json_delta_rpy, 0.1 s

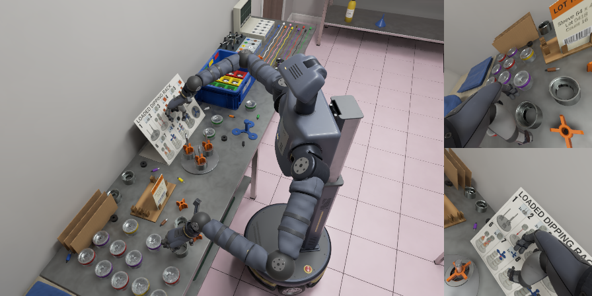R 578 -329 192, 0 10 -100, 100 -10 -1, 40, tips 15 19 124, 23 74 125, 7 75 125, -10 40 66, -22 39 60. L 568 292 69, 0 0 -100, -100 4 0, 80, tips 15 1 124, 23 -94 125, 6 -94 125, -10 -40 66, -21 -39 59. Base. Camera 387 911 1305, -1 -67 -74, -100 6 -4

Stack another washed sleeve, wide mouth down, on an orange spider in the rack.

{"right": {"grip": 0.41}, "left": {"position": {"x": 0.4, "y": -0.2, "z": -9.1}, "rotation": {"roll": 0.1, "pitch": 0.2, "yaw": 0.0}, "grip": 0.76, "thumb": {"thumb_x": 0.0, "thumb_y": -2.0, "thumb_z": 0.0}, "index": {"index_x": 0.0, "index_y": 1.1, "index_z": 0.0}, "middle": {"middle_x": 0.0, "middle_y": 1.1, "middle_z": 0.0}}}
